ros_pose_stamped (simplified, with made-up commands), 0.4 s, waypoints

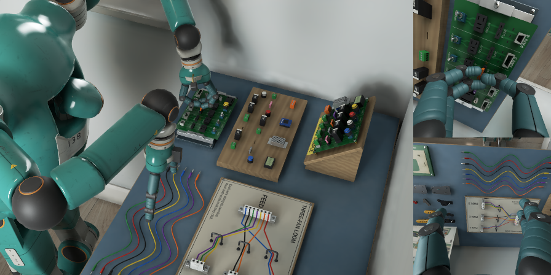R 401 -180 260, 0 0 -100, 0 100 0, 126, tips 0 -75 146, 12 74 147, -12 74 147. L 364 371 41, 23 -6 -97, -96 -20 -21, 0, tips 0 6 128, 12 -9 131, -12 0 128. Base. Camera 691 -1154 1357, -14 72 -68, 97 24 5
right_pose: {position: {x: 0.4007, y: -0.1797, z: 0.2602}, orientation: {x: 0.000, y: -1.000, z: -0.001, w: 0.001}}
right_gripper: {position: 0.1261}
right_thumb: {thumb_x: 0.0000, thumb_y: -0.0749, thumb_z: 0.1456}
right_index: {index_x: 0.0115, index_y: 0.0736, index_z: 0.1467}
right_middle: {middle_x: -0.0115, middle_y: 0.0736, middle_z: 0.1467}
left_pose: {position: {x: 0.3638, y: 0.3711, z: 0.0412}, orientation: {x: -0.767, y: 0.631, z: -0.107, w: 0.051}}
left_gripper: {position: 0.0000}
left_thumb: {thumb_x: 0.0000, thumb_y: 0.0061, thumb_z: 0.1282}
left_index: {index_x: 0.0115, index_y: -0.0090, index_z: 0.1311}
left_middle: {middle_x: -0.0115, middle_y: 0.0001, middle_z: 0.1275}
base: {forward: 0.0000, left: 0.0000, turn_left: 0.000}

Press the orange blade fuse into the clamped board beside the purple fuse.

right_pose: {position: {x: 0.4009, y: -0.1791, z: 0.2606}, orientation: {x: 0.000, y: -1.000, z: -0.001, w: 0.000}}
left_pose: {position: {x: 0.3601, y: 0.3750, z: 0.0323}, orientation: {x: -0.770, y: 0.628, z: -0.102, w: 0.051}}
left_thumb: {thumb_x: 0.0000, thumb_y: -0.0057, thumb_z: 0.1196}
left_index: {index_x: 0.0115, index_y: 0.0071, index_z: 0.1210}
left_middle: {middle_x: -0.0115, middle_y: 0.0056, middle_z: 0.1239}
base: {forward: -0.0002, left: 0.0001, turn_left: 0.000}
